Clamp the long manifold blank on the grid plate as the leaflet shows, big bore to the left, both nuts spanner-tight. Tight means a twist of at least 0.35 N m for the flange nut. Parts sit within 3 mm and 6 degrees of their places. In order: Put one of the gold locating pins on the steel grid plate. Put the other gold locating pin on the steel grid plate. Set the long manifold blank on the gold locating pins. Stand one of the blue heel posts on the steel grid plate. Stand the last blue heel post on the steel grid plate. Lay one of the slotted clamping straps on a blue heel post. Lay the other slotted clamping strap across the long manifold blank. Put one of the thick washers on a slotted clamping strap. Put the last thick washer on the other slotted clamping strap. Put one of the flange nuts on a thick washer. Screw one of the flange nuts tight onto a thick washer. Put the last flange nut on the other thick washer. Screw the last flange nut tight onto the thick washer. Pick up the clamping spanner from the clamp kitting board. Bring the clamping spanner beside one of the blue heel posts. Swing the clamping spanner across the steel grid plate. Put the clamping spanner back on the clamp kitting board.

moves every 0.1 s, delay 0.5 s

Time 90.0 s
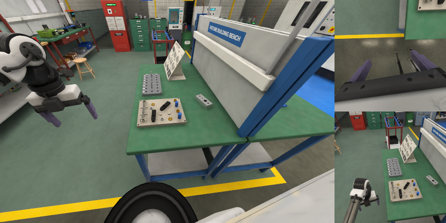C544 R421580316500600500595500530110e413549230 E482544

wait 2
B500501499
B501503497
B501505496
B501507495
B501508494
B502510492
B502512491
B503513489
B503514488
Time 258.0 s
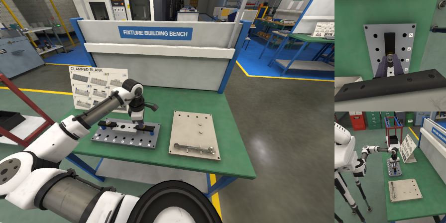C544 R469622345500600501497501400016e418577270 E508544

R501501500500557500500e500486498
R501501500500557500500
R501501500500553500500e500501500
R501500500500534500500
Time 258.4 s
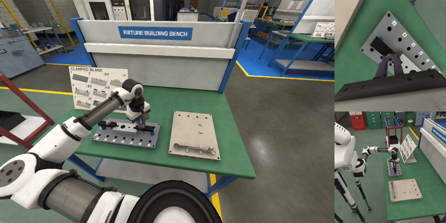C544 R469623345500600501426500433016e418579271 E508544

R501500500500514500500
hold
hold
R501500500500500500510
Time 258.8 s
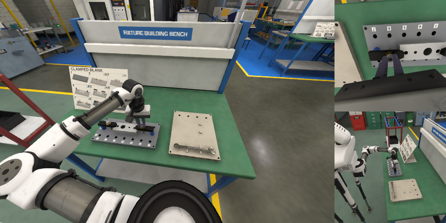C544 R468623345500600501400500506016e418577270 E508544

hold
hold
hold
hold
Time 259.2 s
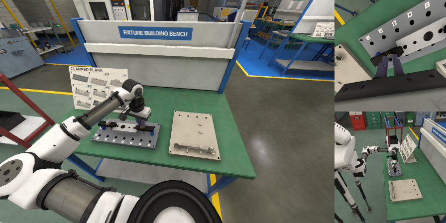C544 R469623345500600501407499536016e418578270 E508544

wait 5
R500500500500496500500
R500500500500478500500
R500500500500457500500e500494499
R500500500500445500500
R500500500500443500500e500490498
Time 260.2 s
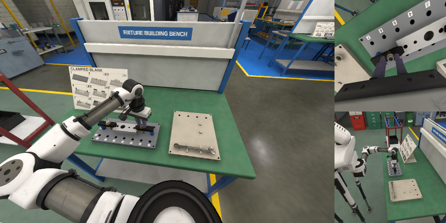C544 R469623345500600501407499536026e418578271 E508544

R500500500500443500500
R500500500500443500500e500491498
R500500500500443500500
R500500500500443500500e500491498
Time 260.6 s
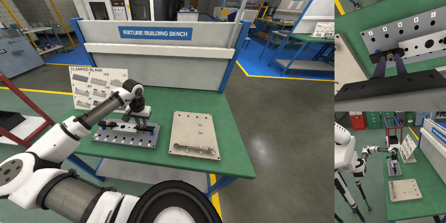C544 R469623345500600501400499507026e418577270 E508544

R500500500500443500500
R500500500500444500500e501488498
R500500500500444500500
R499499500500443500500e501489498
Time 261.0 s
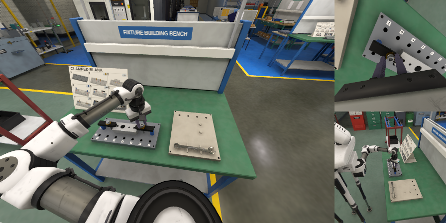C544 R469622345500600500426500433026e418573270 E508544

R500499500500443500500
R500500500500443500500e502488499
R500501500500443500500
R500500500500443500500e502487498
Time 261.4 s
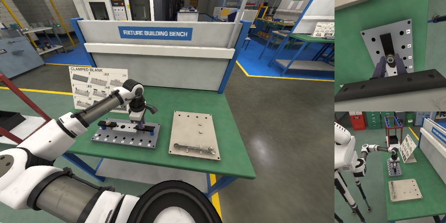C544 R469623345500600500497500400026e418570270 E508544

R500499500500443500500
R500499500500443500500e504485500
R500500500500443500500
R500500500500443500500e504485499
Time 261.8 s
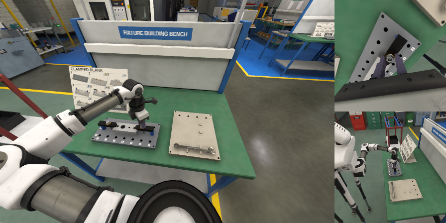C544 R469623345500600500570500428026e419566269 E508544

R500500500500444500500
R500500500500444500500e505484499
R500500500500443500500e502494500
R500500500500443500500e499501499
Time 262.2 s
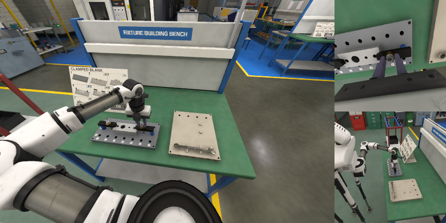C544 R469622345500600500600500501026e420560268 E508544

R500500500500443500500
R500500500500447500500
R500499500500465500500
hold
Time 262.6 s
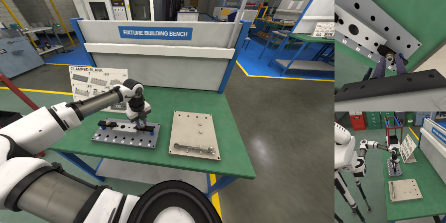C544 R469622345500600500569500572026e421554268 E508544

hold
R500500500500500500474
hold
hold
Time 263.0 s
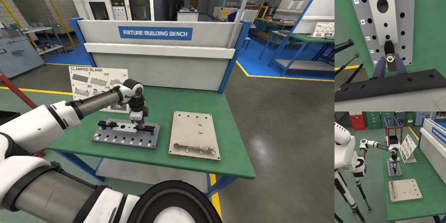C544 R469623345500600500497500600026e422553268 E508544

hold
hold
hold
R500500500500504500500
R500500500500523500500e499504500
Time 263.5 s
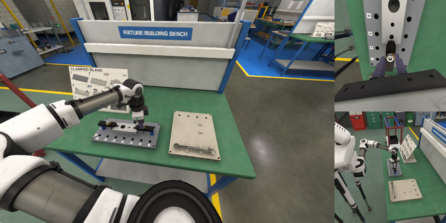C544 R469622345500600500484500599026e422552268 E508544

R500500500500543500500
R500500500500555500500e496514501
R500500500500557500500
R500500500500557500500e496514501
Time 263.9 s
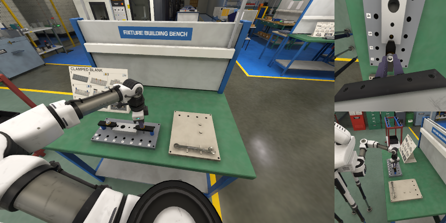C544 R469622345500600500484500599016e422552268 E508544

R500500501500557500500
R500500501500557500500e497512501
R501500501500558499500
R501500501500558499500e498512502
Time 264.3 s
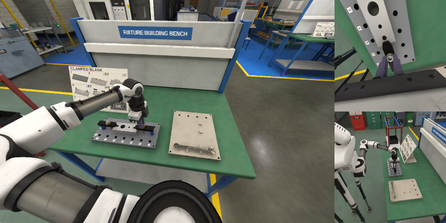C544 R469622345500600500534500594016e421556268 E508544

R501500501500557499500
R501500501500557500500e498510501
R501500501500557500500
R501500501500558499500e499511502
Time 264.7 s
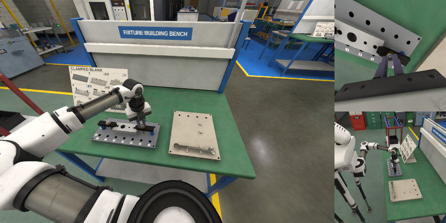C544 R469622345499600500591500540016e419562269 E508544

R502500501500558499500
R502500501500557499500e499509501
R502500501500557499500
R502500500500557499500e500508502
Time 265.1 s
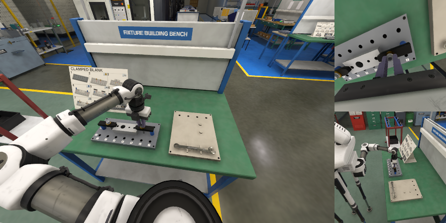C544 R468622345499600500592501461016e418567269 E508544

R502500500500558499500
R502500500500558499500e500506501
R502500500500558499500
R502500500500557499500e500506501
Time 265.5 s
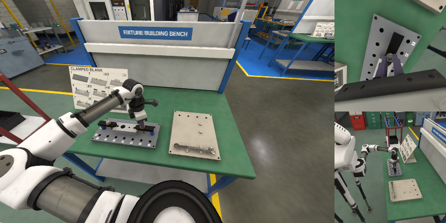C544 R468622345499600500535500406016e418571270 E508544

R502500500499557499500
R502500499499557499500e500508502
R502500499499558499500
R502500499500558500500e500506501
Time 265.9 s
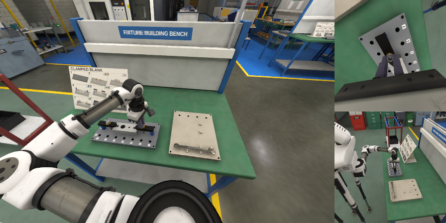C544 R468622345499600501456500410016e418574270 E508544

R501500499500554500500
R501500499499535499500
hold
hold
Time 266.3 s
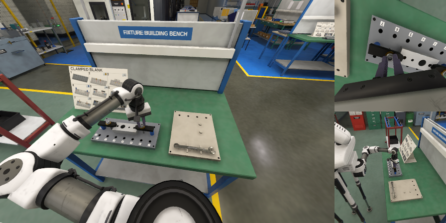C544 R468622345499600500405500469016e418577271 E508544

R501500499500500500500
hold
hold
R501500499500500500510
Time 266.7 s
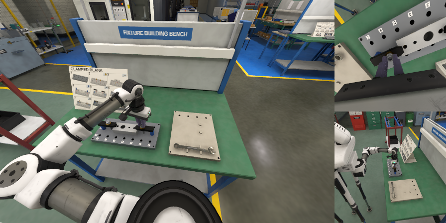C544 R468623345500600501407499538016e418580271 E508544

hold
hold
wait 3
R500500500500496500500
R500500500500477500500e500493499
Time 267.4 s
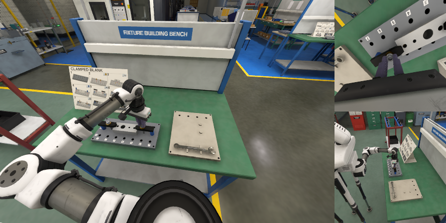C544 R469623345500600501408499540017e418581271 E508544

R500500500500457500500
R500500500500446500500
R500500500500444500500e500493499
R500500500500443500500
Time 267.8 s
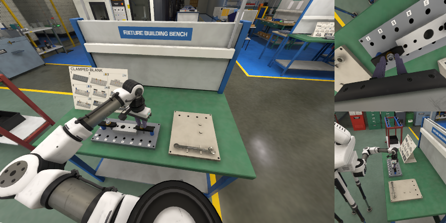C544 R469623345500600501408499540026e418581271 E508544

R499500500500443500500e499492497
R500500500500443500500
R500500500500443500500e500491498
R500500500500443500500
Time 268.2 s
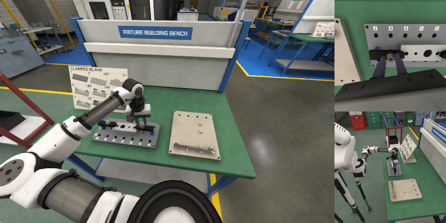C544 R469622345500600501402500481026e418578271 E508544

R500500500500443500500e500492498
R500500500500443500500
R500500500500443500500e501489499
R500500500500443500500
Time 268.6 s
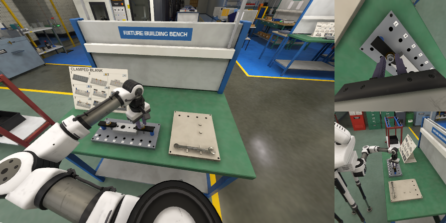C544 R469623345500600500446500416026e418576270 E508544

R500500500500443500500e501489498
R500500500500443500500
R500500500500443500500e501489498
R500500500500443500500
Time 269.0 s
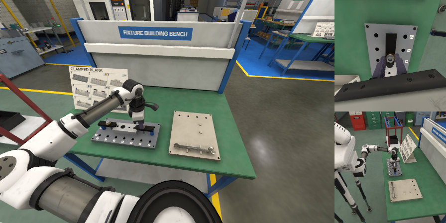C544 R469623345500600500523500403026e418573270 E508544

R500500500500444500500e502488499
R500500500500444500500
R499500500500443500500e503486499
R500500500500443500500
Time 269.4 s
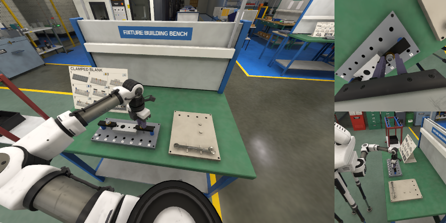C544 R469623345500600500586500449026e418568269 E508544

R500499500500443500500
R500500500500443500500e503487499
R500500500500443500500
R500500500500443500500e504483498
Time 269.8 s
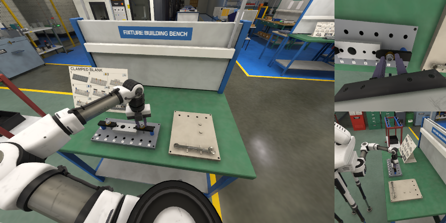C544 R469623345500600500596500526026e419564269 E508544

R500500500500447500500
R500500500500466500500
R500500500500486500500
R500500500
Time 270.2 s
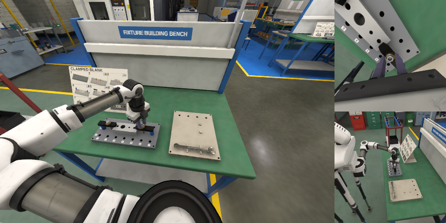C544 R469623345499600500547500588026e420559268 E508544

R500500500500500500474
hold
hold
hold
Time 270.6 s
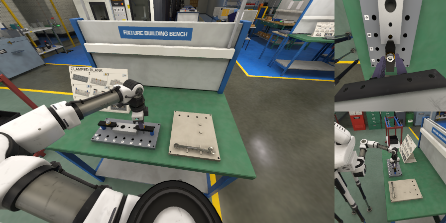C544 R469623345500600500489500599026e421553268 E508544

hold
hold
R500500500500504500500
R500500500500523500500e498505499
R500500500500543500500
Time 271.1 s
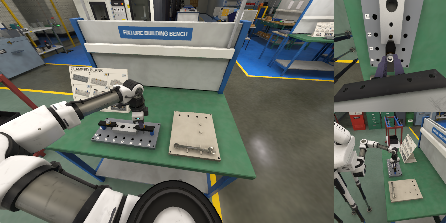C544 R469623345500600500488500599016e421553268 E508544

R500500500500554500500e496514500
R500500500500556499500
R500500500500557499500e497513501
R500500501500557500500
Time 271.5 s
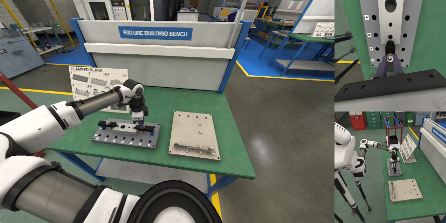C544 R469623345500600500493500600016e421554268 E508544

R501500501500557500500e497513502
R501500501500557500500e498513503
R501500501500557500500
R501500501500557499500e498511501
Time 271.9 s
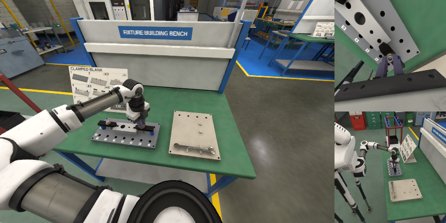C544 R469623345500600500563500578016e420558268 E508544

R501500501500557499500
R501500501500557499500e499508501
R502500501500557499500
R502500501500557499500e499511502
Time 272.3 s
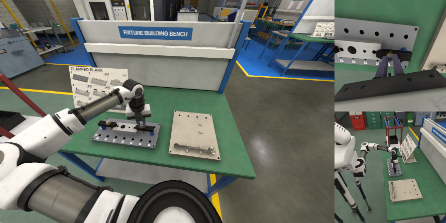C544 R469623345499600500600501508016e419564269 E508544

R502500501500557499500
R502500501500557499500e499509501
R502500500500557499500
R502500500500557499500e500506501
